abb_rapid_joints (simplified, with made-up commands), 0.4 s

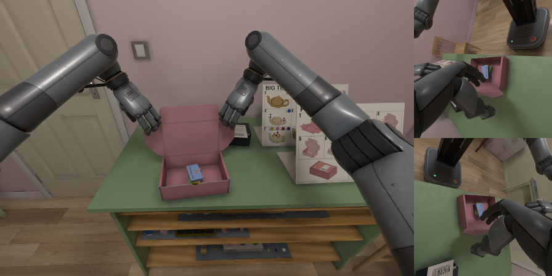R joints 84 38 -43 58 101 -104 -101, 677 -126 1034, 38 5 -92, -69 68 -25, 62, tips 17 7 124, 27 86 125, 6 86 124, -16 86 121. L joints 77 57 -45 78 108 -98 -89, 642 203 1035, 39 4 -92, 54 80 26, 62, tips 17 -7 123, 27 -86 125, 6 -86 124, -16 -86 121. Torso joints 550. Base. Camera 139 -3 1323, 82 -2 -57, -3 -100 0
T_ROB_R: MoveAbsJ [84.5,38.5,-43.0,58.4,101.2,-103.6,-100.9], v10, fine, tool0;
T_ROB_R: g_MoveTo 62.1;
T_ROB_R: Set_thumb [16.9,7.5,123.8];
T_ROB_R: Set_index [27.1,86.2,125.2];
T_ROB_R: Set_middle [5.6,85.9,124.4];
T_ROB_R: Set_ring [-16.1,86.0,120.7];
T_ROB_L: MoveAbsJ [77.5,56.9,-44.5,77.9,108.4,-97.6,-89.3], v10, fine, tool0;
T_ROB_L: g_MoveTo 62.0;
T_ROB_L: Set_thumb [16.7,-7.5,123.4];
T_ROB_L: Set_index [27.1,-85.9,124.9];
T_ROB_L: Set_middle [5.6,-86.1,124.4];
T_ROB_L: Set_ring [-16.1,-85.7,121.2];
Set_torso [550.1];
Set_base [0.0,0.0,0.0];

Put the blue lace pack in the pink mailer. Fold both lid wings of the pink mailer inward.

T_ROB_R: MoveAbsJ [85.3,35.9,-44.1,56.4,99.9,-103.8,-103.5], v40, fine, tool0;
T_ROB_R: g_MoveTo 57.5;
T_ROB_R: Set_thumb [16.9,10.5,123.9];
T_ROB_R: Set_index [27.1,84.2,125.2];
T_ROB_R: Set_middle [5.6,81.9,124.4];
T_ROB_R: Set_ring [-16.1,82.0,120.7];
T_ROB_L: MoveAbsJ [78.3,54.2,-45.5,75.9,107.3,-98.3,-91.4], v40, fine, tool0;
T_ROB_L: g_MoveTo 54.9;
T_ROB_L: Set_thumb [16.7,-13.0,123.4];
T_ROB_L: Set_index [27.1,-82.9,124.9];
T_ROB_L: Set_middle [5.6,-82.1,124.4];
T_ROB_L: Set_ring [-16.1,-81.7,121.2];
